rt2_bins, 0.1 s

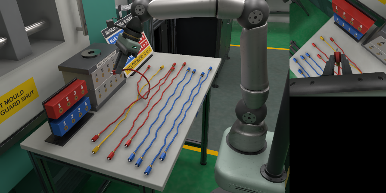R 509 182 251, 35 36 -86, 72 -70 0, 16. Base. Camera 47 943 664, 37 -77 -52, -92 -39 -8

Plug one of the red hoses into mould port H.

0 125 109 127 128 129 116 255 128 128 128
